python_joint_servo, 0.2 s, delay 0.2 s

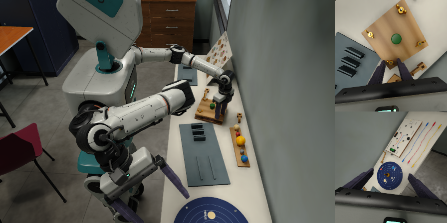R joints 109 -14 60 133 88 111 -51, 312 -464 403, 55 -15 -82, -78 -42 -45, 128. L joints 73 37 -83 66 -101 81 166, 568 284 60, 0 0 -100, 68 73 0, 43. Torso joints 398. Base. Camera 351 -745 986, -6 74 -67, 100 8 -1
right.servo_j([1.895, -0.239, 1.051, 2.326, 1.529, 1.943, -0.886])
right.gripper.move(0.128)
left.servo_j([1.273, 0.637, -1.452, 1.143, -1.765, 1.420, 2.898])
left.gripper.move(0.043)
torso.move(0.398)
base.move(0.000, 0.000, 0.000)

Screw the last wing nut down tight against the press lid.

left.gripper.move(0.000)
